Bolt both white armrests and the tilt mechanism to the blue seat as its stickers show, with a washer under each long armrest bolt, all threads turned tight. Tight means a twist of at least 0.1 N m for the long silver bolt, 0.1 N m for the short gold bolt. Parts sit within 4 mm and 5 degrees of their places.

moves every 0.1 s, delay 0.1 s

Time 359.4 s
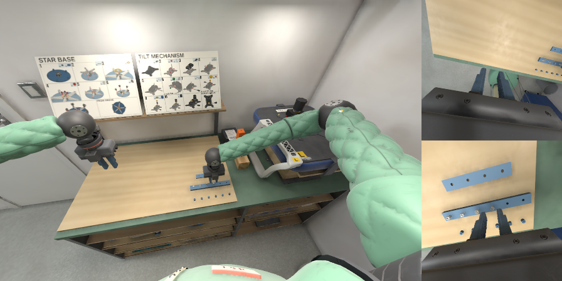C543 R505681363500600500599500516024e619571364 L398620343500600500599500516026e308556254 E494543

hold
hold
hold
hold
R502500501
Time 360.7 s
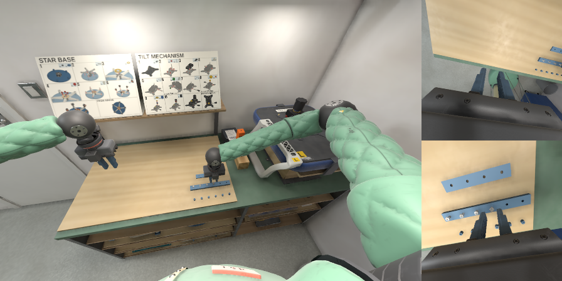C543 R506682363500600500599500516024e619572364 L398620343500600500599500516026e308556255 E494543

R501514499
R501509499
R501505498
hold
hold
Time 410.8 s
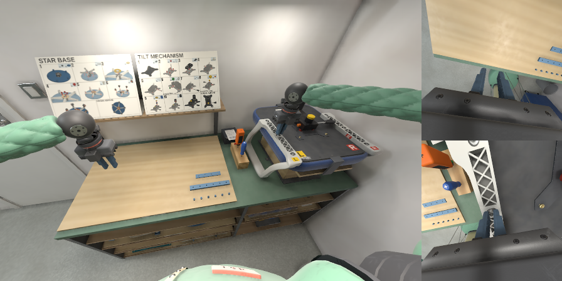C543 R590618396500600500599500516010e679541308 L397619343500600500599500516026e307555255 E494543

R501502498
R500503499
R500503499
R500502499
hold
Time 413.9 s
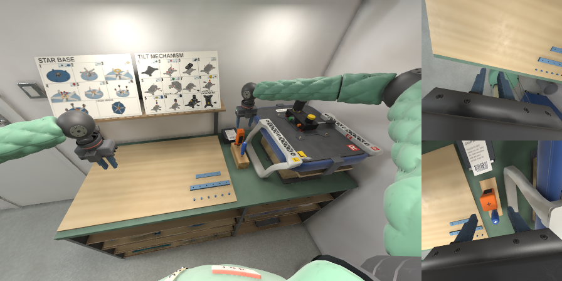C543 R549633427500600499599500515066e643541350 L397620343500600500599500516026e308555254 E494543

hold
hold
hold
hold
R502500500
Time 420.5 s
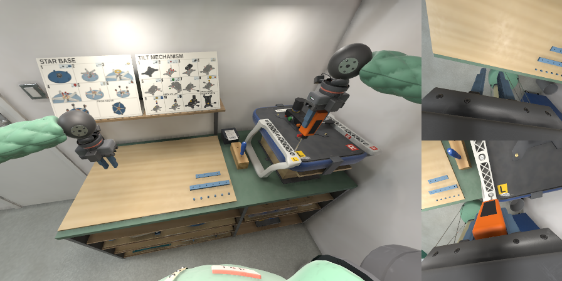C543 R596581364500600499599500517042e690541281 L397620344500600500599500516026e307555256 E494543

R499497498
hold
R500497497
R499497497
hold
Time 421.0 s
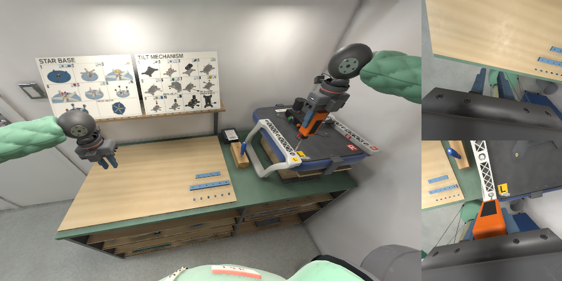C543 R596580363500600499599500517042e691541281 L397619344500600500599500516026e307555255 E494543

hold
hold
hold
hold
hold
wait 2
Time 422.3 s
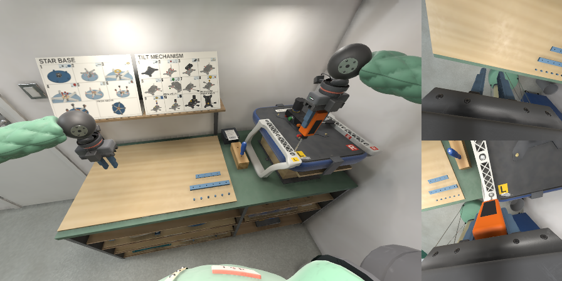C543 R596581363500600499599500517042e691541281 L397620344500600500599500516026e307555255 E494543

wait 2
R499502499
R499506499
R500507499
R500504499
R500503498
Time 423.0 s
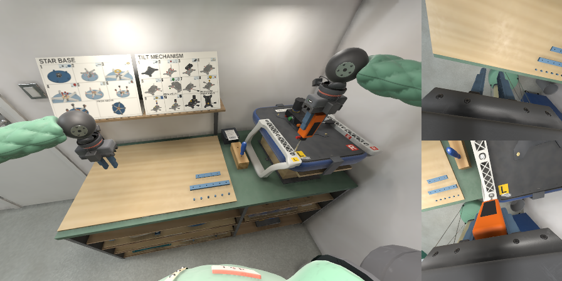C543 R596584363500600499599500517042e691542281 L397620344500600500599500516026e307555255 E494543

R499503498
R499503499
R500502499
R500503499
hold
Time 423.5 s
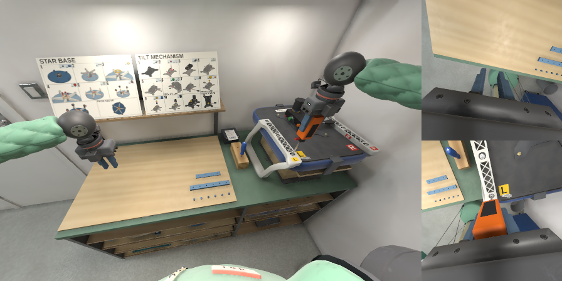C543 R596585363500600500599500517042e691543281 L397620344500600500599500516026e307555256 E494543

hold
hold
hold
R500503498
R500503498
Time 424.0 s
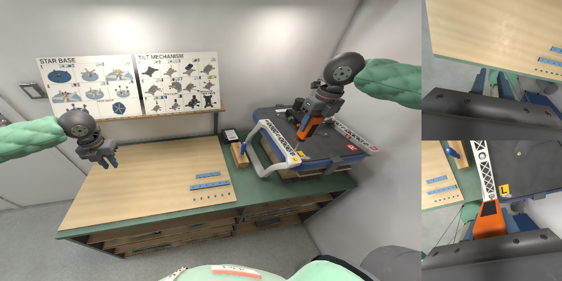C543 R596585364501600499599499517042e691542282 L397620344500600500599500516026e307555256 E494543

hold
R501504499
hold
hold
hold
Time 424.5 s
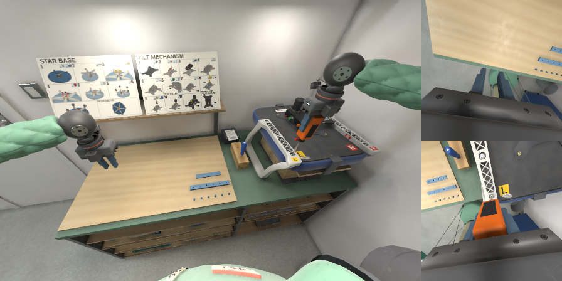C543 R596586364501600500599500517042e691543282 L397620344500600500599500516026e307555256 E494543

R500504498
hold
hold
R501504499
hold
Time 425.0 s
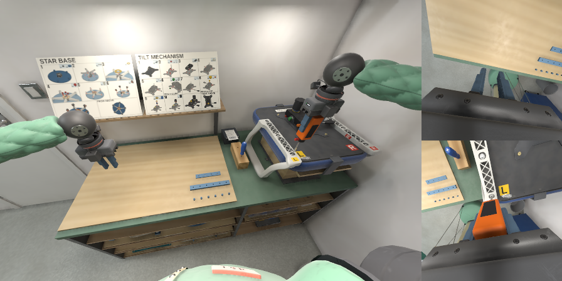C543 R596586363501600500599499517042e691543282 L397620344500600500599500516026e307555256 E494543

hold
R500504498
hold
hold
R501504499
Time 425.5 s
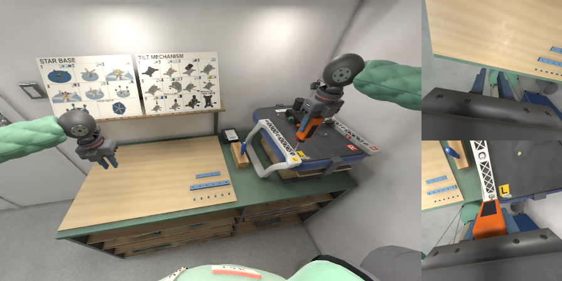C543 R596586363501600500599499517042e691543282 L397620344500600500599500516026e307556256 E494543

hold
hold
hold
hold
hold
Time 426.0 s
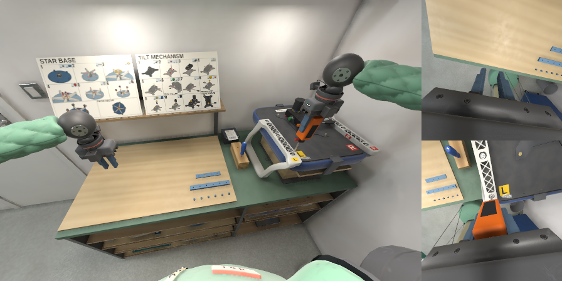C543 R596586364501600500598499518042e691543282 L397620344500600500599500516026e307555256 E494543

hold
hold
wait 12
R500491500500500500500
R499480504500498500500
R497473519e492482521
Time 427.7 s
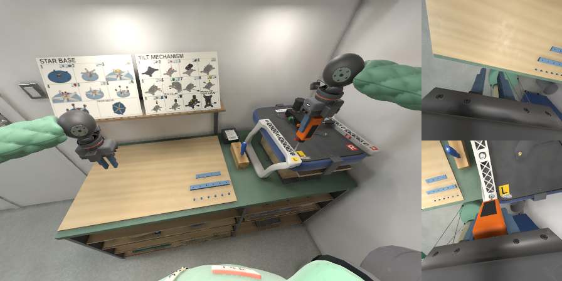C543 R596584364501600499598500518042e690542282 L397620344500600500599500516026e307555256 E494543

R494480535500501500500
R490490549500502500500
R489499556
R491504552501501500500e479485542
R493506541e482489534
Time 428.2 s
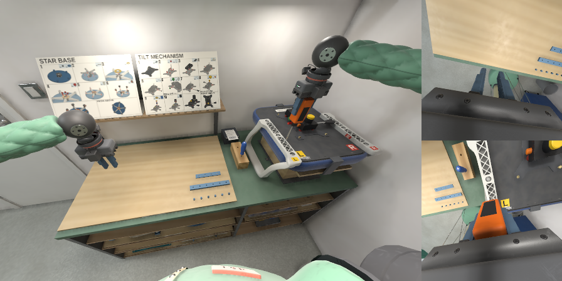C543 R592579387500600499598500517042e682532302 L397619344500600500599500516026e307555255 E494543

R496503522e488495522
Re494498511
hold
hold
hold
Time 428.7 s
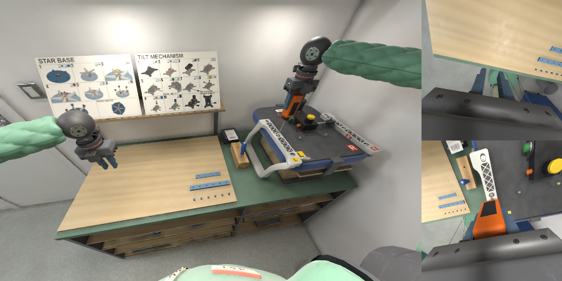C543 R590581395500600500599500517042e680531305 L397620343500600500599500516026e307555255 E494543

hold
hold
hold
hold
hold
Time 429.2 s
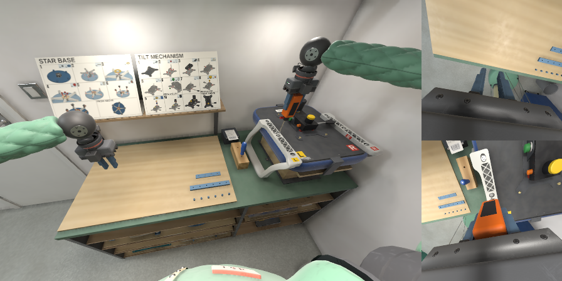C543 R590581395500600499599500517042e680531305 L397620343500600500599500516026e307555255 E494543

hold
R500501499
R501505499
R501506498
R500505498
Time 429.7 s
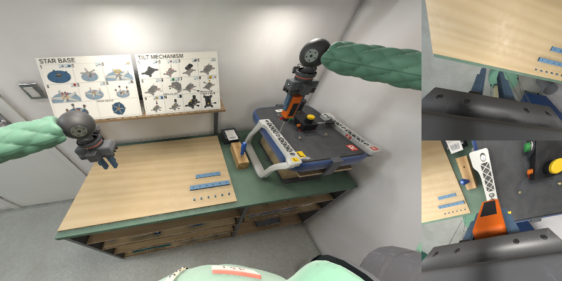C543 R591583396500600500599500517042e680532305 L397620343500600500599500516026e307555255 E494543

R500503498
R500502498
R500502498
R500503498
hold
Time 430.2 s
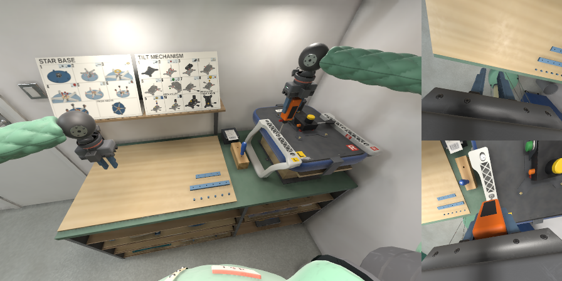C543 R591585395500600500599500517042e680533305 L397620343500600500599500516026e307555255 E494543

R501503499
hold
hold
hold
hold
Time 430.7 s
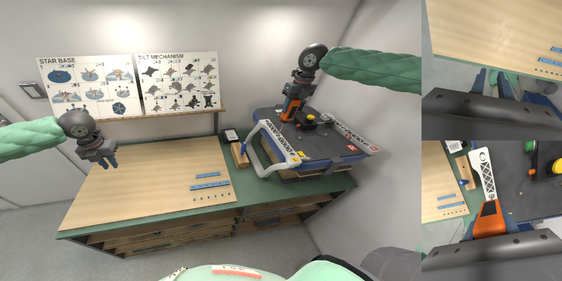C543 R591585396500600500599500517042e680533306 L397620344500600500599500516026e307555255 E494543

R500504498
hold
hold
hold
R501504499
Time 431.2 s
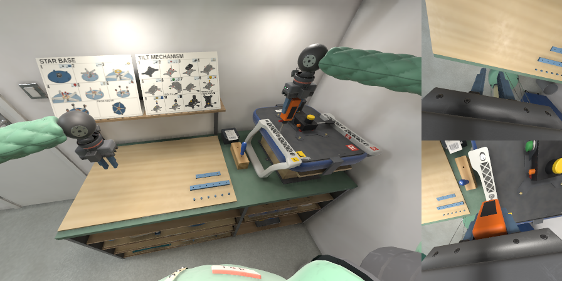C543 R591586396500600500599500517042e680533306 L397620344500600500599500516026e307555255 E494543

hold
R501504498
hold
R501504498
hold
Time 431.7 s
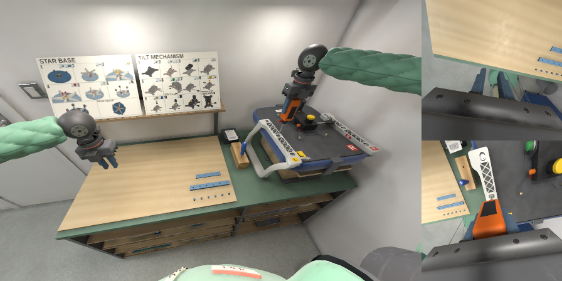C543 R591586396500600500599500517042e680533306 L397620344500600500599500516026e307555255 E494543

hold
R501504499
hold
R501505498
hold
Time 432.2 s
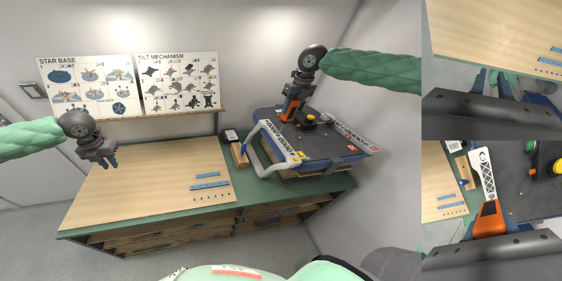C543 R591586396500600500599500517042e680533306 L397620344500600500599500516026e307555255 E494543

hold
hold
hold
hold
hold
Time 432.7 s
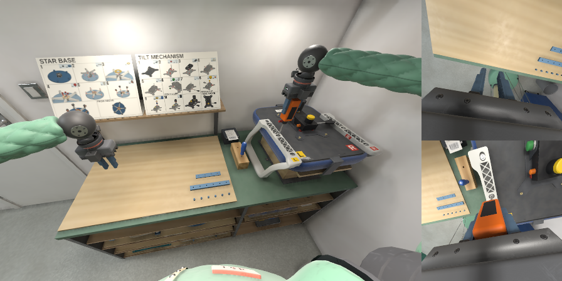C543 R591586396500600500599500517042e680533306 L397620344500600500599500516026e307555255 E494543

hold
hold
hold
hold
hold
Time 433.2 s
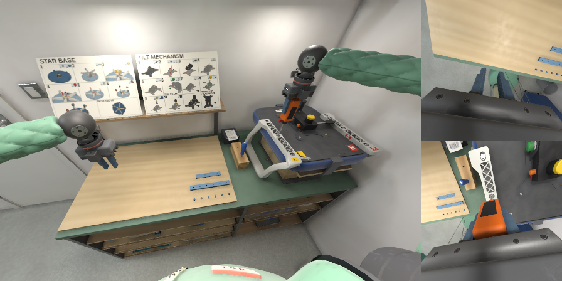C543 R591586396500600500598500518042e680533306 L397620344500600500599500516026e307555255 E494543

hold
hold
hold
hold
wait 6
R500491500499500500500
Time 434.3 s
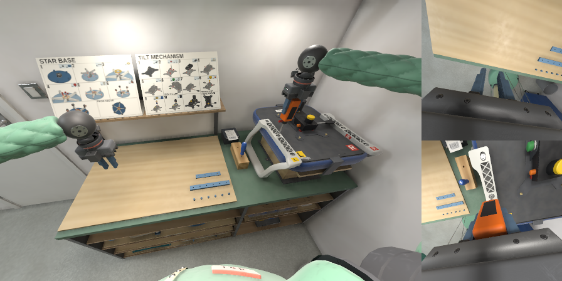C543 R591586396500600500598500518042e680533306 L397620344500600500599500516026e307555255 E494543

R500480504499498500500e493489509
R497473518500499500500
R494479534501501500500
R490490549
R489499556500502499500e468489545
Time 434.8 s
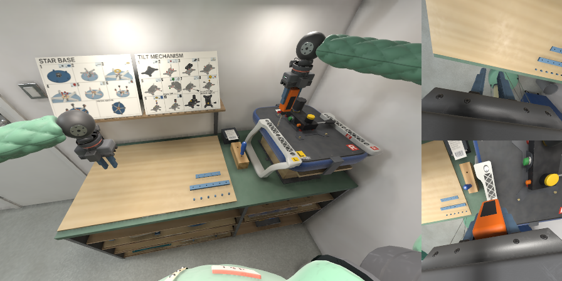C543 R588578410500600499598501518042e673527316 L397619343500600500599500516026e307555255 E494543

R491504552e468491542
R493506542501501500500e474496533
R497504522e483499521
R500499505
hold
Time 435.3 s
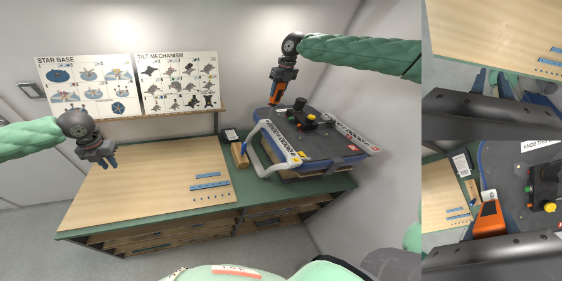C543 R585581427500600499599500517042e664525326 L397620342500600500599500516026e307555253 E494543

hold
hold
hold
hold
hold
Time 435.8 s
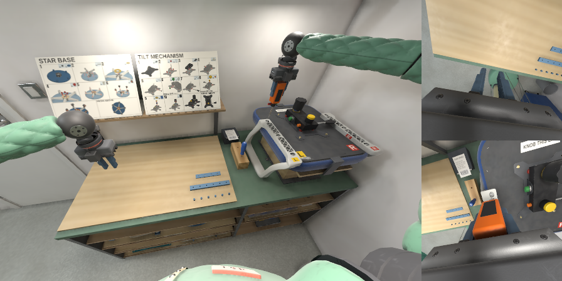C543 R585581427500600500599500517042e664525327 L397620343500600500599500516026e307555254 E494543

hold
hold
hold
hold
R501498500
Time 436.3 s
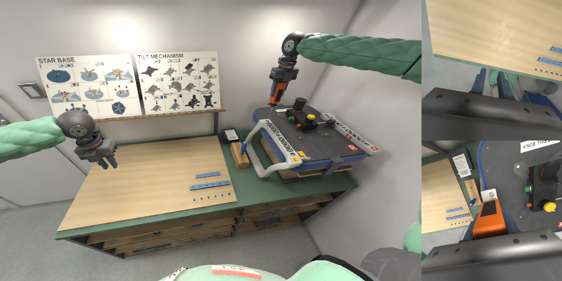C543 R585581427500600500599500517042e664525327 L397619343500600500599500516026e307555254 E494543

hold
hold
hold
hold
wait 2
R500501499
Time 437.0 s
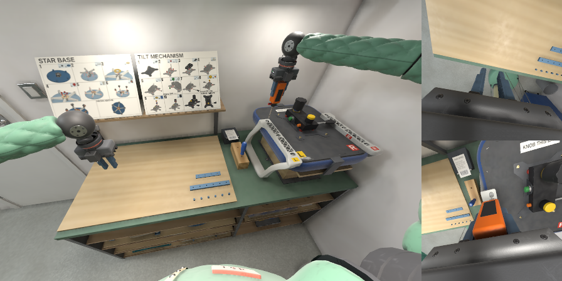C543 R586581427500600500599500517042e664525327 L397619343500600500599500516026e307555254 E494543

R499505499
R499506499
R500505499
R500503498
R500502498
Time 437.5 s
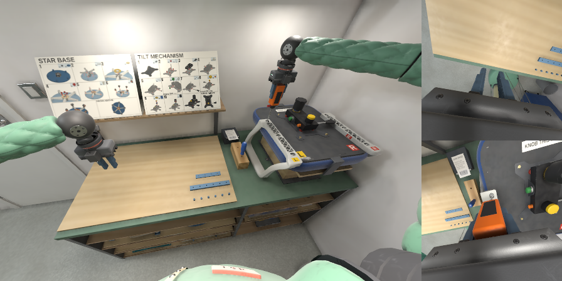C543 R585585427500600500599500517042e664526327 L397619343500600500599500516026e307555254 E494543

R500502498
R501503499
R501503499
hold
hold
